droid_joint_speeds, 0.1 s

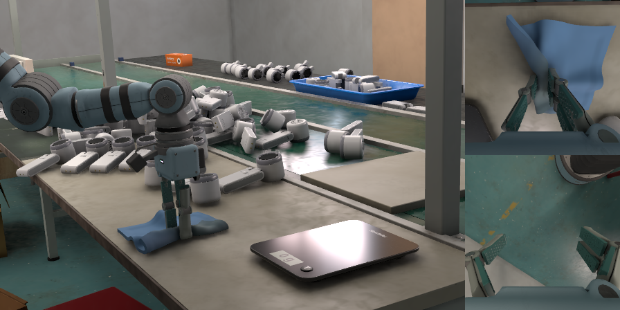R joints 31 24 83 23 -115 -3, 430 -355 848, 0 0 -100, 0 100 0, 120. L joints 35 16 61 13 -97 37, 465 327 772, 1 0 -100, -70 71 0, 18. Torso joints 346. Camera 908 -738 1163, -30 93 -23, 95 29 -6

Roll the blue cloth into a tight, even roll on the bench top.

[0.01, -0.01, -0.02, -0.01, 0.00, -0.01, 0.00, -0.18, 0.18, 0.25, 0.34, 0.05, 0.01, 0.76, 0.000]
